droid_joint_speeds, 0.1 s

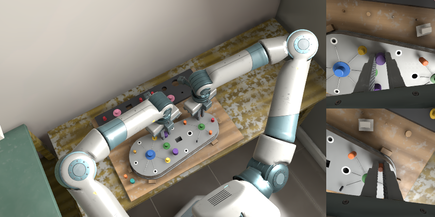R joints -41 125 56 133 116 -79 68, 415 -277 68, 0 0 -100, 0 -100 0, 11. L joints 122 0 -102 101 -60 74 -87, 454 -122 69, 0 0 -100, 0 -100 0, 21. Torso joints 369. Base. Camera 37 157 1292, 37 -26 -89, -69 -72 -8

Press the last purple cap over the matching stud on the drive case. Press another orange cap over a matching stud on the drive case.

[0.01, 0.00, 0.00, 0.02, 0.00, 0.01, 0.02, 1.00, 0.01, 0.01, 0.01, -0.01, 0.00, 0.02, -0.01, 1.00, 0.003, 0.000, 0.000, 0.00]
